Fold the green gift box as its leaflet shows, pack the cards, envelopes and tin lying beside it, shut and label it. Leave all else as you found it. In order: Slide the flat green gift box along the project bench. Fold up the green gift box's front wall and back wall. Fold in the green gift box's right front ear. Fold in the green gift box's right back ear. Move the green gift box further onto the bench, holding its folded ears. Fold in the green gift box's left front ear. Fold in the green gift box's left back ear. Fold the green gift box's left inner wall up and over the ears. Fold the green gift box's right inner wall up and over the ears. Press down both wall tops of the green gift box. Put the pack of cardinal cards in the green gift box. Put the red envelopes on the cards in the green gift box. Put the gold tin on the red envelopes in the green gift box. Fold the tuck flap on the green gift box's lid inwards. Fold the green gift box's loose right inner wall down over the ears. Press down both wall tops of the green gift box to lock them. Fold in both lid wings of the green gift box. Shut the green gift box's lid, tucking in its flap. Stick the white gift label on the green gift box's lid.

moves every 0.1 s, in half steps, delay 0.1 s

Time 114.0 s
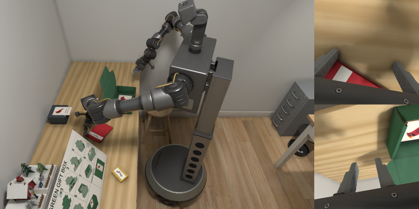C545 R469757594442582498504500400035e541666641 L400790475470595501503500600110e444692426

L527500476499456492500
L531500480501456493500
L543502487502460489500
L555502498503466484500
L572502515507480480500
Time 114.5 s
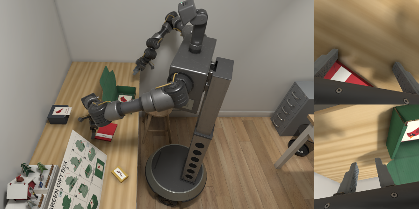C545 R469757594442582498504500400035e541666641 L410790471480598493466500594110e445695426

L587504531508494475500
L589502535510500474500
L583502539508506475500
L560502534506522481500
L535500533503536487500
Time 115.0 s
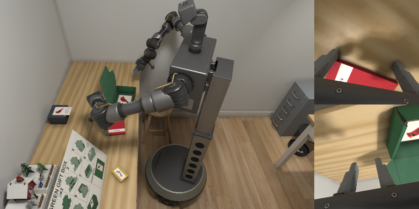C545 R469757594442582498504500400035e541666641 L431791480501600500470500595110e446698427

L517500526501538493500
R498500493500500500494 L513500522501532496500
R488500453501500496500 L508500512501520496500
R476500407499498492487 L502496504
R469500384501498490500e364490428 L490476496500502500500e490476499
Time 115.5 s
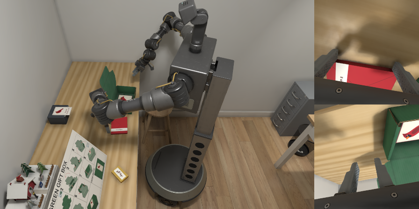C545 R467757584445583497505500400022e530666637 L435791485506600500493501600110e446697432

R470504380502500489494e360484408 L484458491500506500488e480454496
R477504381501500490500e369488395 L499458483500530500500e482454487
R484506385501500490494e384492387 L520470475500554500477e488466474
R491506386501498490500e400494380 L531478471500566500500
R492508381501498490500 L532480470500570500489
